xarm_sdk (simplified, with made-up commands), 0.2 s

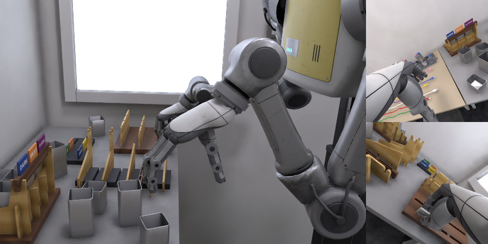R 326 -542 44, 3 -2 -100, 98 -21 3, 11, tips 16 36 135, 25 63 135, 7 63 135, -11 46 61. L 444 199 261, 0 0 -100, -100 0 0, 104, tips 9 10 133, 25 -112 135, 6 -113 135, -11 -113 131. Base. Camera 599 777 560, -23 -92 -31, -97 23 4
right.set_servo_cartesian([325.8, -542.5, 44.3, 178.2, 0.6, 77.8])
right.set_gripper_position(92)
right.move_thumb(16.1, 36.0, 134.5)
right.move_index(25.3, 63.5, 135.4)
right.move_middle(6.9, 63.4, 134.9)
right.move_ring(-10.8, 46.3, 61.0)
left.set_servo_cartesian([444.4, 199.1, 261.1, 179.9, 0.1, -90.0])
left.set_gripper_position(850)
left.move_thumb(8.8, 10.0, 133.1)
left.move_index(24.9, -112.4, 134.9)
left.move_middle(6.5, -112.6, 135.3)
left.move_ring(-11.4, -113.2, 131.3)
base.move(0.0, 0.0, 0.0)

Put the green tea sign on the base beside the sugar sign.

right.set_servo_cartesian([325.9, -542.1, 46.1, 178.2, 0.6, 77.8])
right.set_gripper_position(95)
right.move_thumb(16.5, 36.4, 134.5)
right.move_index(25.4, 63.9, 135.5)
right.move_middle(6.9, 63.8, 135.0)
right.move_ring(-10.8, 45.3, 67.0)
left.set_servo_cartesian([444.5, 199.2, 260.9, 179.9, 0.0, -90.0])
base.move(0.0, -0.1, 0.0)
